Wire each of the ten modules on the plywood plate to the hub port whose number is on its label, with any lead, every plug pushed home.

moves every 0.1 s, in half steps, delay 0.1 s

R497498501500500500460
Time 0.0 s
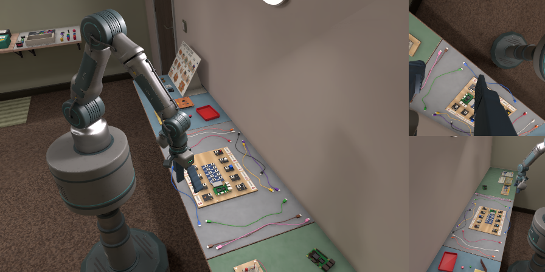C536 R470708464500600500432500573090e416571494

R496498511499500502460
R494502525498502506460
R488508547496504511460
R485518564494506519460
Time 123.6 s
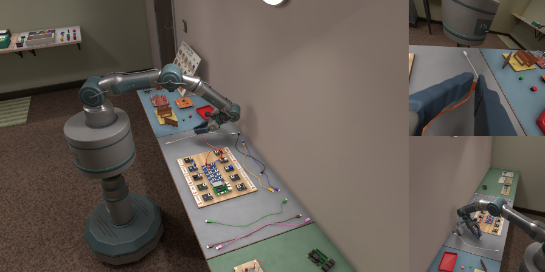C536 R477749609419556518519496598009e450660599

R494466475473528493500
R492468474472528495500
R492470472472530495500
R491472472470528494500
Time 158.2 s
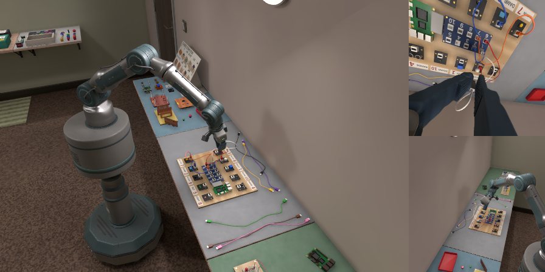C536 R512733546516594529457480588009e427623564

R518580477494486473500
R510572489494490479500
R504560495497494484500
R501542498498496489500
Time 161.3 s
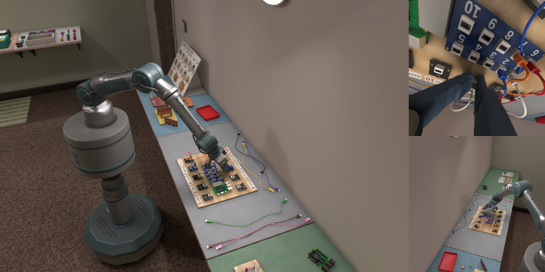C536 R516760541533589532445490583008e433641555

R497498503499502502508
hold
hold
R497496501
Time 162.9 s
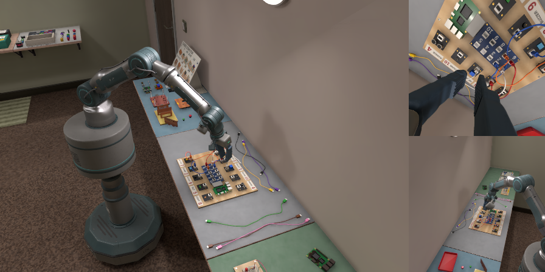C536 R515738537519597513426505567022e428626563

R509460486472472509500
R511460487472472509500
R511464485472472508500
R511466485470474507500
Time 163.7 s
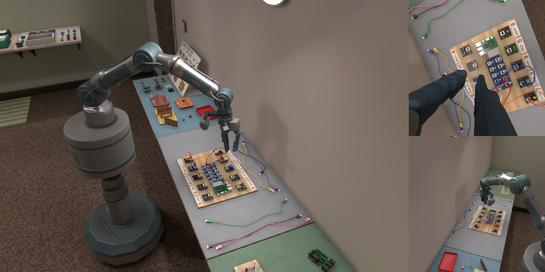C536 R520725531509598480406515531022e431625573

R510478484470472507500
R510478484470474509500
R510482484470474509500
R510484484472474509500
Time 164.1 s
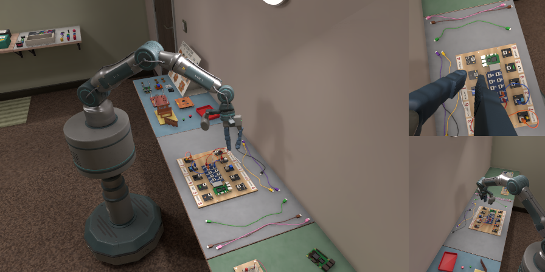C536 R523721528509592462401513509022e432624577

R508488484472472508500
R506490483472472508500
R505494485470472507500
R506498487470474509500
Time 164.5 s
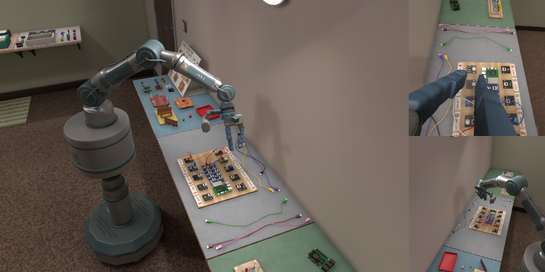C536 R525719524512584447401507488022e433624580

R506502489472476508500
R503504491477478507500
R501506492481482506500
R499506496484486505500
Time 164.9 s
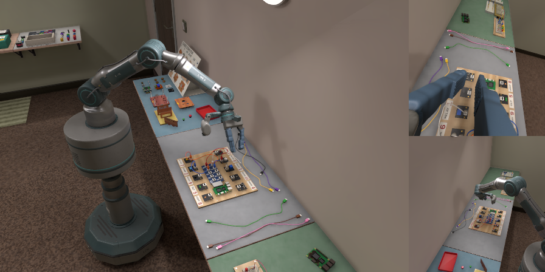C536 R526720522518574435404498471022e434625582

R501508498489490502500
R498506499493492502500
R496502499496496501500
hold
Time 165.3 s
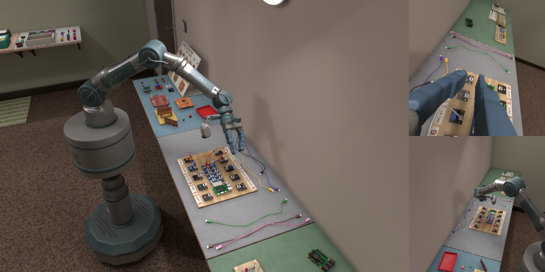C536 R527722522521570431407493465022e435626583

hold
B500499500
B496492500
B490479500
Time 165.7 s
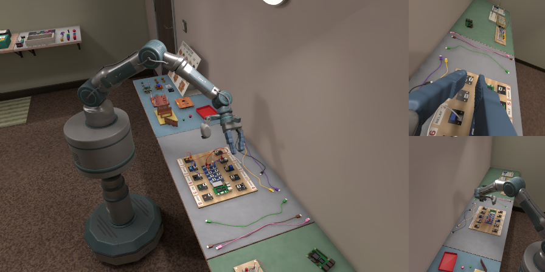C536 R527722522521569431407493465022e435626583

B484464500
B479452500
B476446500
B475446500
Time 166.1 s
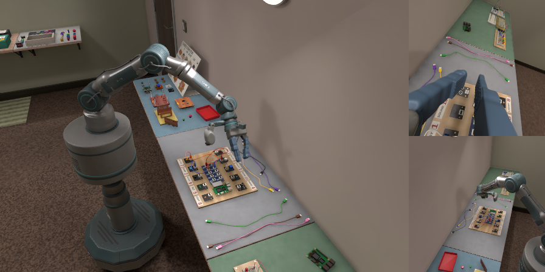C536 R532722506521569431407493465022e439626570

B478452500
B483463500
B490478500
hold
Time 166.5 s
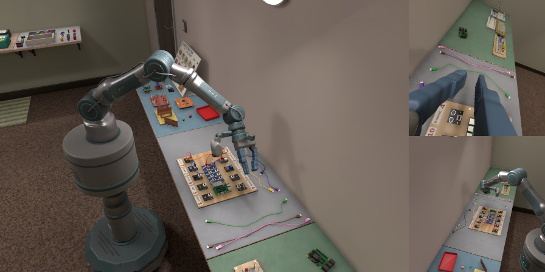C536 R538723487521569431407493465022e446625550

hold
hold
hold
hold
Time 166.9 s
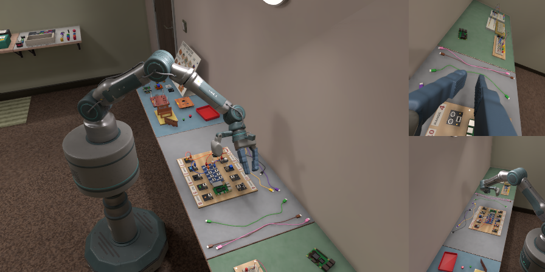C536 R538722487521569431407493465022e446625548

hold
hold
R504500506496494499500
R515508511494488500500
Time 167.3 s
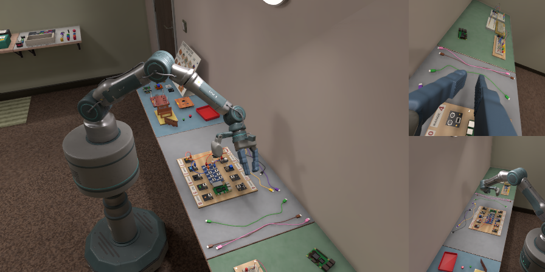C536 R539722487521569431407493465022e447626548

R531524521490482499500
R547540530486478497500
R559560539482472498500
R566570543480470497500
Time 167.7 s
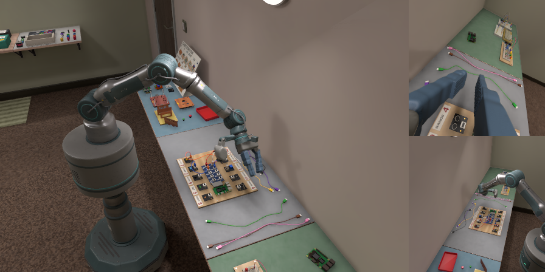C536 R546728492531563429412491454022e449630550

R565578545480468497500
R561580544480466497500
R555578537480468497500
R547572530482470496500
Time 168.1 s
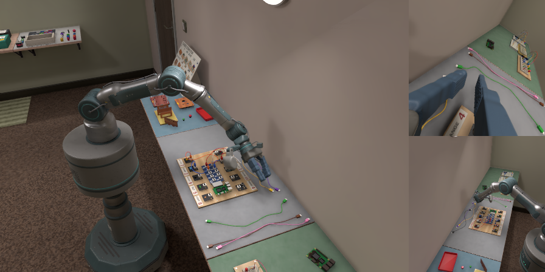C536 R559744500547553429424484437022e457645554

R537560523485476495500
R525546515489480496500
R516530508492484497500
R508518503494490498500
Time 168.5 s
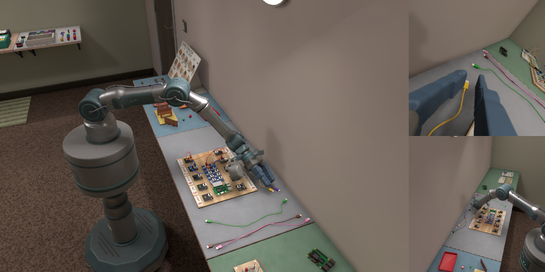C536 R567756504558546433434478428022e461659555

R502508501496494499500
hold
hold
R496496499
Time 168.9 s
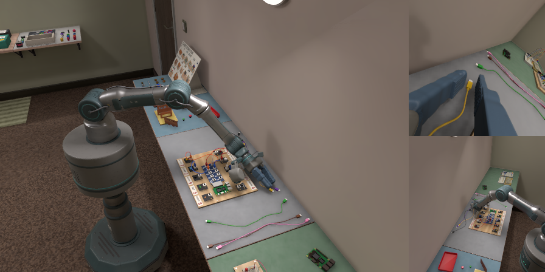C536 R568759505561544434436477426022e462662555

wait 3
R496494499
hold
hold
R498496499
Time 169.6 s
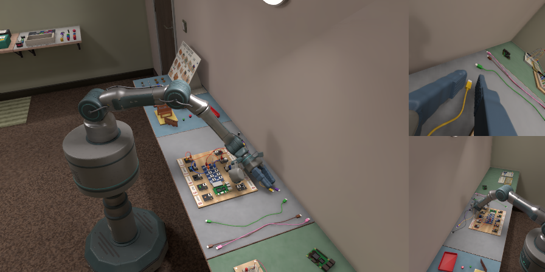C536 R568758504561544434436477426022e462662555

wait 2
R503506497500504500493
R506514494500506500500
R508518496
R503510497500502500500
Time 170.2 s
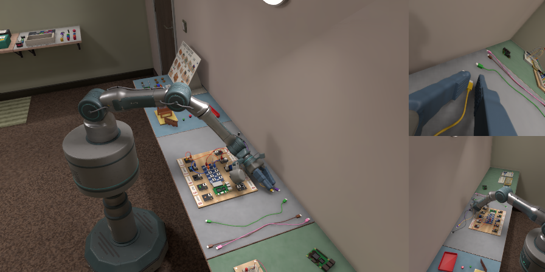C536 R569761503559544432435477428015e462665555

R500506500
R498504499
R498504499
hold
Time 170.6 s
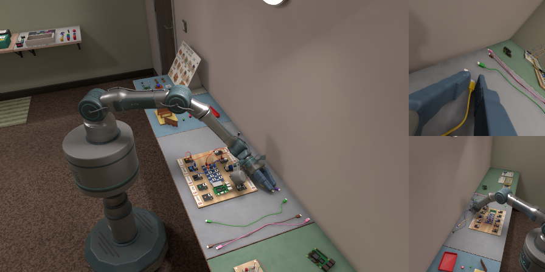C536 R570762503559544432434477428015e463668555

hold
R496502499500500500493
hold
hold
hold
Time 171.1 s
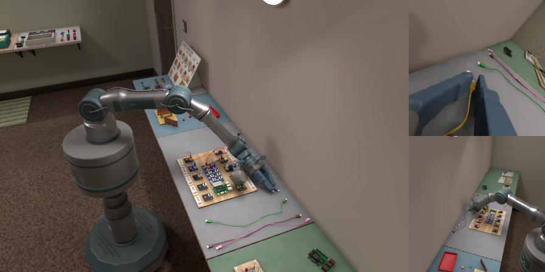C536 R570762503559544432434478428009e463668555

hold
R496494499499500502497
R496488501
R491474503500500500500
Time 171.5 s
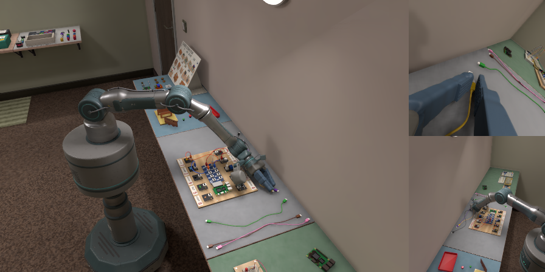C536 R570762503559544432434477428009e463668555

R487464508
R489468507
hold
hold
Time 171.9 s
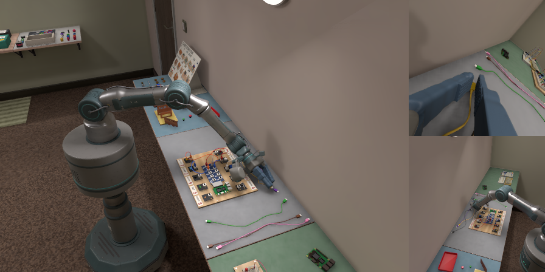C536 R568757504559544432434477428009e462663555

hold
hold
R491478501502500501500
R484460503506502502500
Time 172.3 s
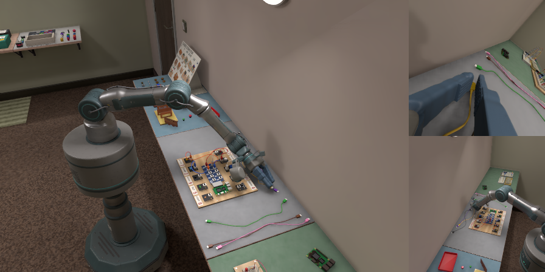C536 R568757504559544432434477428009e462663555

R477434507509504505500
R467424510511506506500
R461408516513508506500
R453400520516508510500
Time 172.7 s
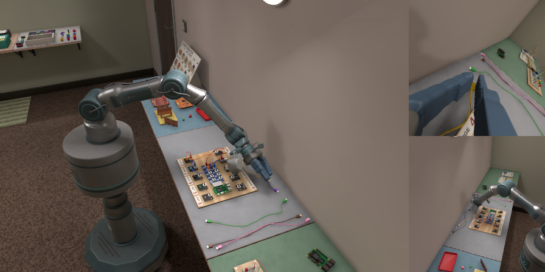C536 R564745506556550433433479429009e459650556

R448396529518510510500
R444398534520510511500
R442402542520510511500
R441404543519510513500
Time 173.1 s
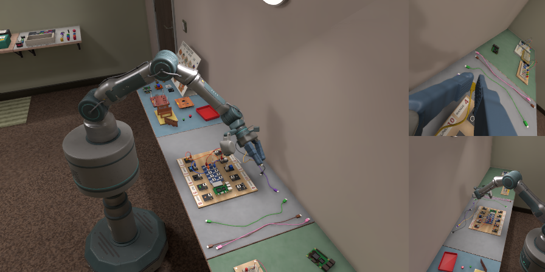C536 R554726512548561437430483430009e450629558

R439410551519510513500
R438414557521510513500
R438418566521512511500
R438420570523512514500
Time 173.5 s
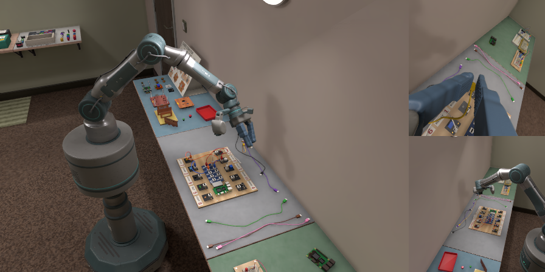C536 R542709522539572443427487433009e438612562

R439426574525512515500
R440430579525512515500
R438436585527514515500
R440440592527514515500
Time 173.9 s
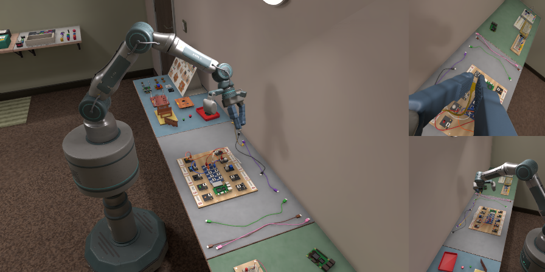C536 R530695537528583453423490437009e427601566

R443444595528514516500
R443448599530514518500
R446454604532516519500
R449458607532516519500
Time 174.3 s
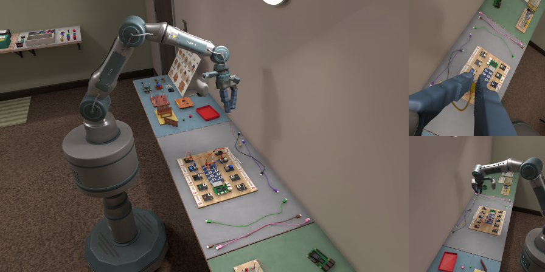C536 R519684555514593467418493443009e420596570

R450464610532516517500
R453468615534516518500
R456474618533516520500
R458480619535516520500
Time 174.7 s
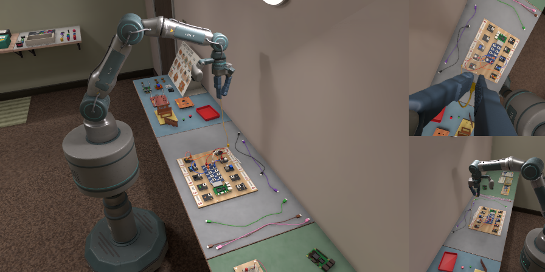C536 R510678577501599487413494452009e417594573

R460488619535516520500
R462494618534516518500
R466500613532516517500
R470506602528514516500
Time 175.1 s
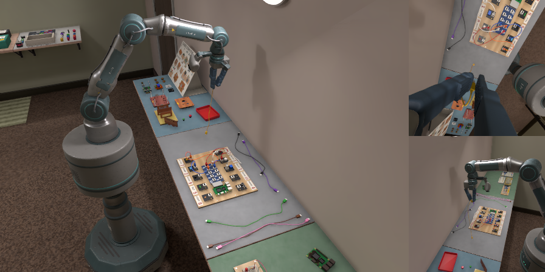C536 R503676600488599509409493460009e418596576

R472508583525512515506
R478508558518508510500
R489504528
R495500509
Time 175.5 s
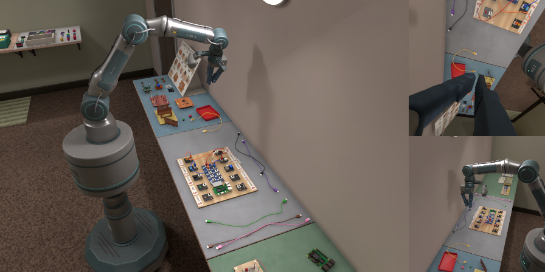C536 R499678615481595524407490465006e420597579

hold
hold
hold
hold
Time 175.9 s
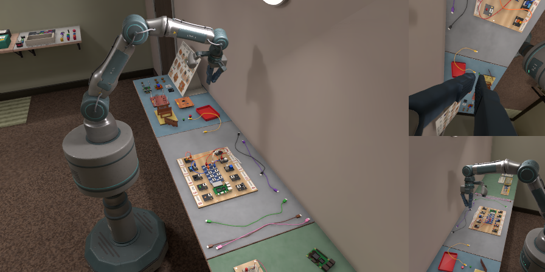C536 R499678615481595525407490465006e420597579

hold
hold
R496500501498506499518
R496504501496514499500
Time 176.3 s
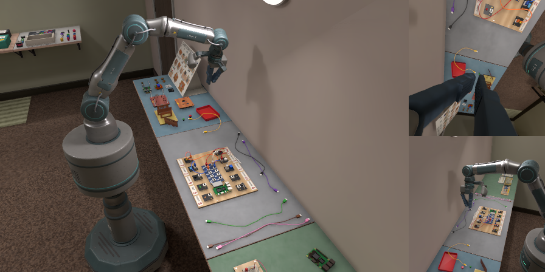C536 R499678615481595525407490465006e420597579

R496518505494522500500
R495534509492526499500
R494556513492532499500
R493570515492538499500
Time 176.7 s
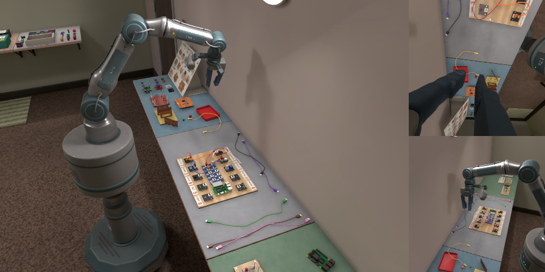C536 R498683617485596523403489481024e419596580

R492582516490540499500
R492588518489540501500
R489592520489538501500
R487596519490540499500
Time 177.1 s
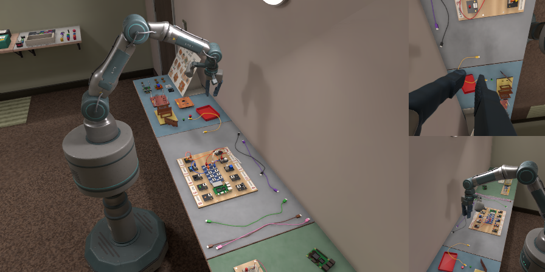C536 R497700620490598520401488509024e420598582

R487598519490540499500
R488598517490540499500
R488598517490538499500
R488598517490538499500
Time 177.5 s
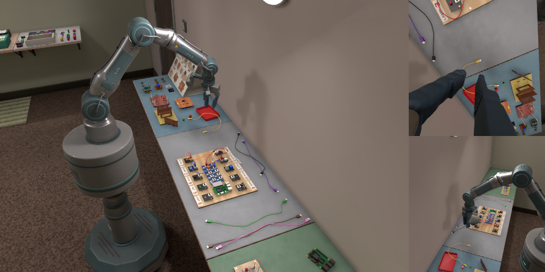C536 R496721624495599515407490537024e424602587

R485598518492540499500
R486596516492540499500
R484594516490540499500
R487590515490538499500
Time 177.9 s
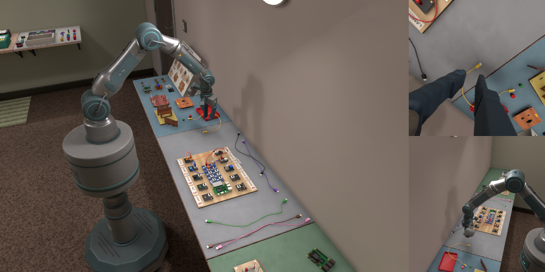C536 R493741627498600509421493561024e430609594

R487580513492536499500
R490566509492532499500
R491548508494528498500
R494532506494522498500
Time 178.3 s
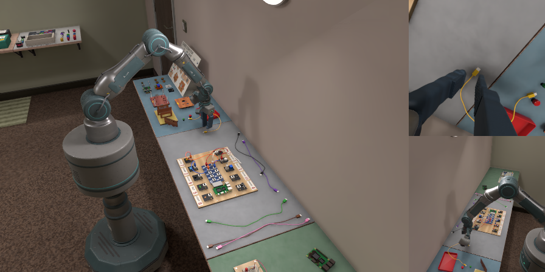C536 R492757629499600502438498578024e436619601

R495518503496516499500
R497506501498510499500
R496502499
hold
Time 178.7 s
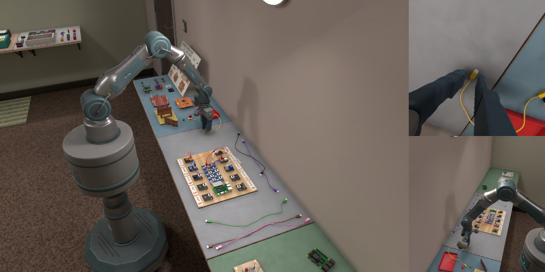C536 R491761630500600500446500584024e437622603

hold
hold
R495506503498504499500
R494516504498508499500
R494522504
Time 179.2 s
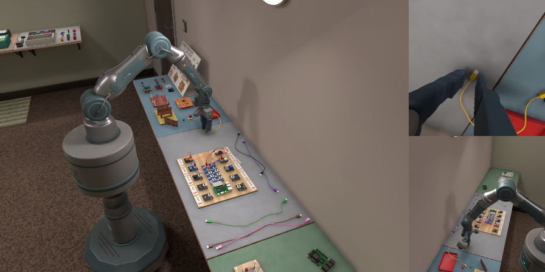C536 R491762630500600500448500585024e438622603

R497518501
R499512497
R500506494500498500500
R503500486500488500500
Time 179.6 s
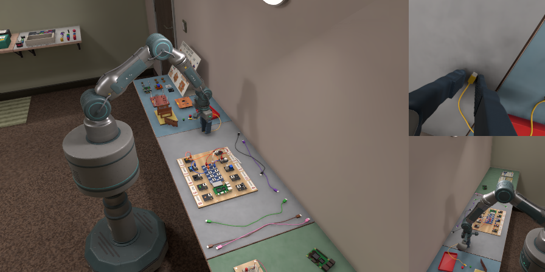C536 R491766630500600499449501586024e439625605

R504498480500478500500
R506496477500468500500
R506496477500462500500
R508496477500460500500
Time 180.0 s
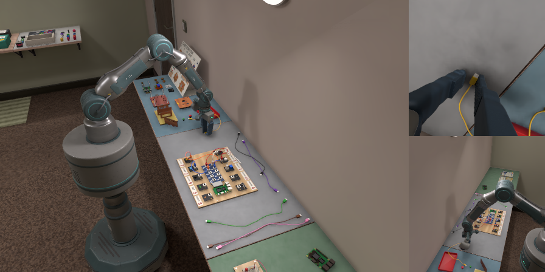C536 R492766626500600499436500577024e440625603

R508498477500460500500
R509498480500460500500
R508498482500460500500
R508496484500460500500
